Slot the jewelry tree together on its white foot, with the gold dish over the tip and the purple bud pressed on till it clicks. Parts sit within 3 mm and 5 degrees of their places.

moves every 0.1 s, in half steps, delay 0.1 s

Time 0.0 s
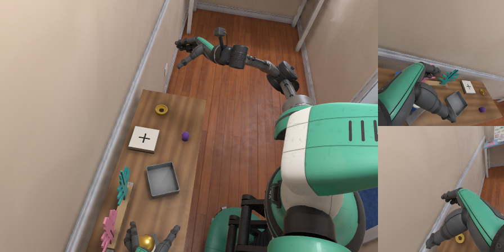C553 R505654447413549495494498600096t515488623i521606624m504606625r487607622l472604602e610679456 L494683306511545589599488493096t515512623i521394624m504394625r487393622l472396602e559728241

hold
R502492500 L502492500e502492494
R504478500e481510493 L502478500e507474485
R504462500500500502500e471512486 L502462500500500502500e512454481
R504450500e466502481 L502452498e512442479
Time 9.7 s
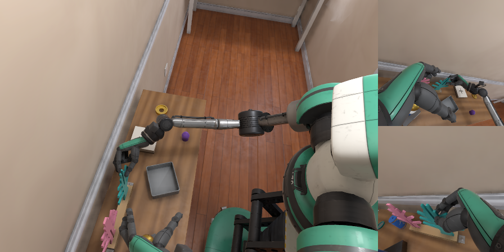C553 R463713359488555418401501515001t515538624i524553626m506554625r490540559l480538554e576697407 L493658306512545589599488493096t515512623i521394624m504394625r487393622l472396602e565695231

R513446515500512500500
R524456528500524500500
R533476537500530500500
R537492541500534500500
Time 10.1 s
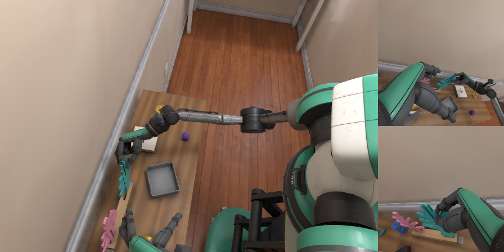C553 R465702363480556419403501524001t515538624i524553626m506554625r490540559l480538554e580697412 L493658306512545589599488493096t515512623i521394624m504394625r487393622l472396602e565695231

R537500541500536500500
R537500541500538500500
R535502541498538500500
R533502541498536500500
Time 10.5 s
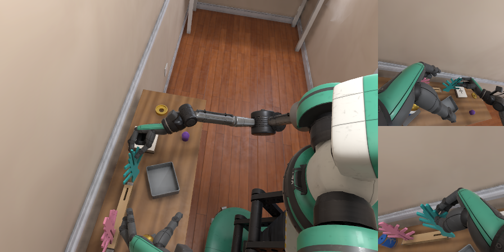C553 R472701372459556428413500550001t515538624i524553626m506554625r490540559l480538554e592704413 L494658306512545589599488493096t515512623i521394624m504394625r487393622l472396602e565695231

R530500544500536500500
R526502546500538498500
R522502544500538498500
R518502543500538500500
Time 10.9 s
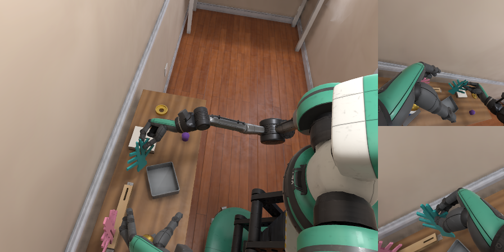C553 R478701382441555441430501572001t515538624i524553626m506554625r490540559l480538554e602709407 L494658306512545589599488493096t515512623i521394624m504394625r487393622l472396602e565695231

R514502543500538500500e513512465
R510504543500538500500e507506481
R506504546502538498500e497502492
R502504546502538498500e489502489
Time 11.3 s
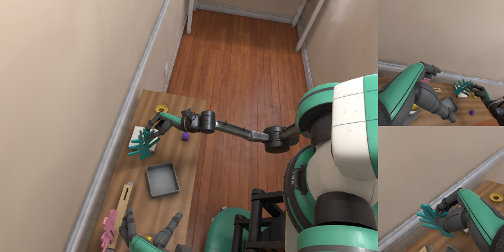C553 R481701393426555460453501588001t515538624i524553626m506554625r490540559l480538554e605712401 L494658306512545589599488493096t515512623i521394624m504394625r487393622l472396602e565695231

R498502544500538500500e482496497
R496504545500538500500e478494502
R494502545500538500500e470492502
R492502545500536498500e466490505
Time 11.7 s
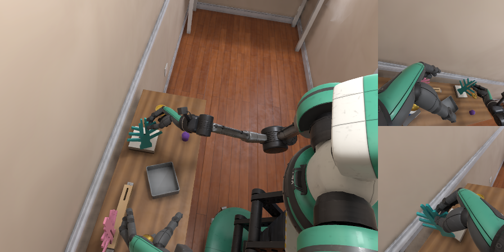C553 R481702404418555483480500598001t515538624i524553626m506554625r490540559l480538554e602712400 L494658306512545589599488493096t515512623i521394624m504394625r487393622l472396602e565695231

R491500541500534500500e468490501
R493502537500530500500e470488502
R496512530500524500500e477488510
R496522524500520500500e485492507
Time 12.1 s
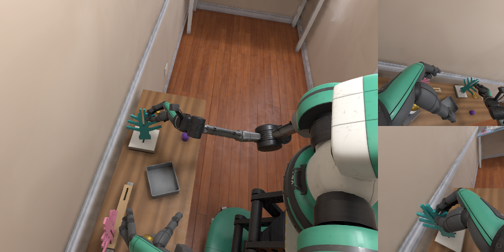C553 R479702413417555504505501600001t515538624i524553626m506554625r490540559l480538554e595709401 L493658306512545589599488493096t515512623i521394624m504394625r487393622l472396602e565695231

R497528514500512500500
R498526506
R500516500500502498500
R502506500
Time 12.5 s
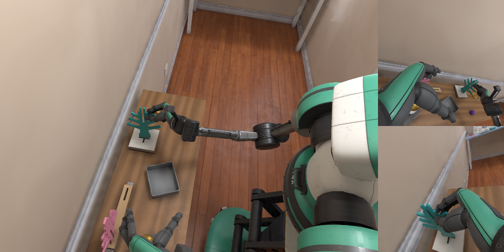C553 R479708417417555512514500599001t515538624i524553626m506554625r490540559l480538554e594709402 L493658306512545589599488493096t515512623i521394624m504394625r487393622l472396602e565695231

R502500500500500500500
hold
hold
R500500500500502500500
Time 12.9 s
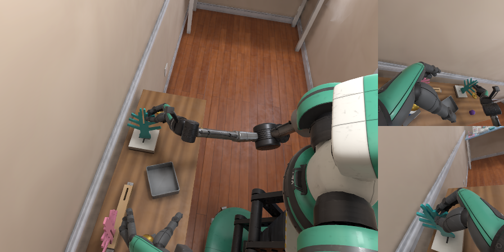C553 R479708417418556512515500599001t515538624i524553626m506554625r490540559l480538554e594709401 L494658306512545589599488493096t515512623i521394624m504394625r487393622l472396602e565695231

R498502500500504502500
R498504498502506502500e492498501
R500504498502508502500e491494507
R500502498502508502500
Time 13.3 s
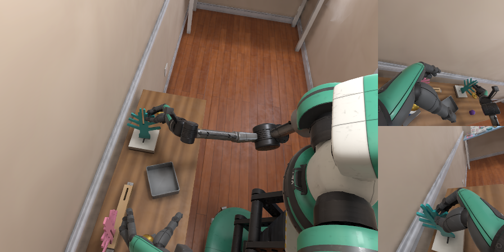C553 R479709417418555515518500598001t515538624i524553626m506554625r490540559l480538554e593709401 L494658306512545589599488493096t515512623i521394624m504394625r487393622l472396602e565695231

R498502500500506502500e491494507
R498504498500506500500e491496507
R500502500500506500500
R500500500
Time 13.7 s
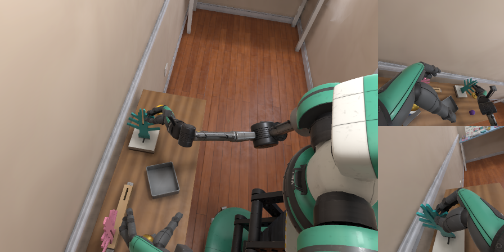C553 R478710417418554520523499597001t515538624i524553626m506554625r490540559l480538554e591708402 L494658306512545589599488493096t515512623i521394624m504394625r487393622l472396602e565695231

hold
hold
hold
R500502500
R500506500
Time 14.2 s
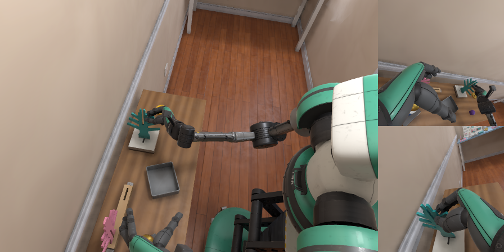C553 R478710418418554521524499597001t515538624i524553626m506554625r490540559l480538554e591707402 L494658306512545589599488493096t515512623i521394624m504394625r487393622l472396602e565695231

R500510500
R500510500
R500510500
R500510500
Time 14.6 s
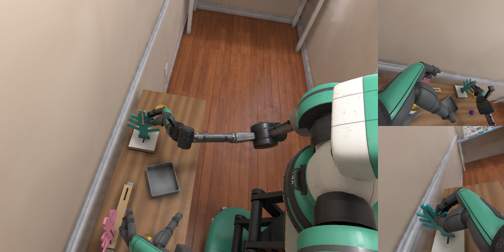C553 R478712418418554521524499597001t515538624i524553626m506554625r490540559l480538554e591708402 L494658306512545589599488493096t515512623i521394624m504394625r487393622l472396602e565695231

R500510500
R502510498
R502510498
R500508500
